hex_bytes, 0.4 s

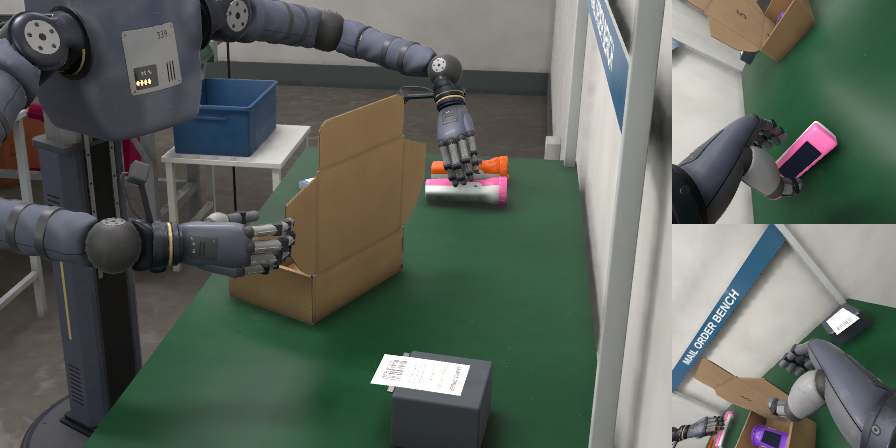R -99 512 1290, 59 9 80, 80 3 -60, 48, tips 15 15 124, 21 78 125, 4 78 125, -13 79 121, -28 81 109. L 250 654 1915, 30 95 -6, 20 0 98, 61, tips 15 -9 125, 21 -85 126, 4 -85 126, -13 -86 122, -27 -88 110. Base. Camera 1478, 0 37 93, 100 1 0

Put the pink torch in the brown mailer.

80080080080080080080280080080080080080080080080080080080080080080088D8079558008008005C2800800800800800800800800800800800800800800800800800800
